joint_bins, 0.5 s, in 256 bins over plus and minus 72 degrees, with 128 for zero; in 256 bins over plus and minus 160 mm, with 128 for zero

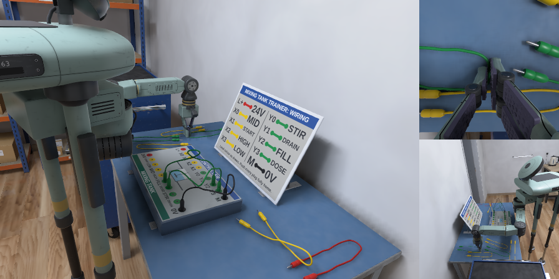R joints -69 95 89 90 85 92 90, 736 225 17, -1 0 -100, -94 35 0, 3. Torso joints 581. Base. Camera -87 -657 560, 67 60 -43, 69 -72 6

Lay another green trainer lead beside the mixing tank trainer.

131 133 124 124 124 132 128 0 128 128 128 128
